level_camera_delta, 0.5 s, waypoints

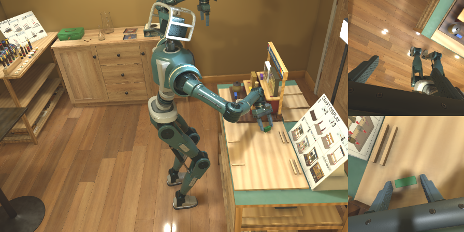R 442 1156 1396, 24 87 -44, -88 0 -47, 58. L 147 741 2058, 0 100 0, 21 0 -98, 110. Base. Camera 2014, -5 59 80, 100 9 0

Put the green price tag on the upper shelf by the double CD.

R502508496 L500500500 B500500500
